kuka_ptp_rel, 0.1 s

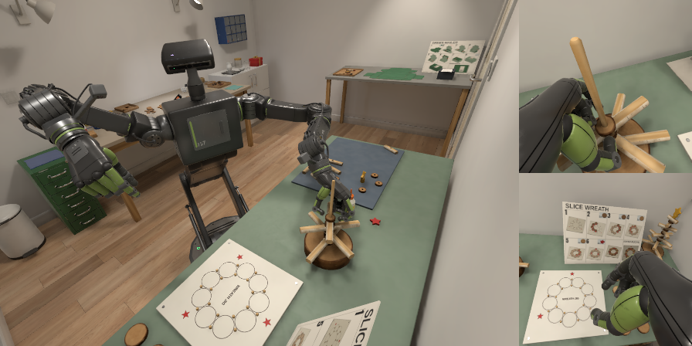R joints -20 130 29 87 139 -52 21, 521 -299 378, 1 43 -90, 100 -1 1, 18, tips 15 23 124, 15 70 125, 6 43 75, -10 40 66, -21 39 60. L joints 86 38 -85 87 51 -63 95, 654 158 141, 23 -39 -89, -87 -50 -1, 24, tips 16 -19 106, 17 -74 108, 6 -43 73, -10 -41 65, -22 -39 59. Torso joints 319. Base. Camera 1044 -236 671, -76 35 -55, 47 88 -9

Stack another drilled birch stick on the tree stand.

R: GRIP(17.9)
L: PTP_REL {A1 0.20, A2 0.28, A3 0.14, A4 0.31, A5 0.23, A6 -0.24, A7 -0.16}
L: GRIP(24.1)
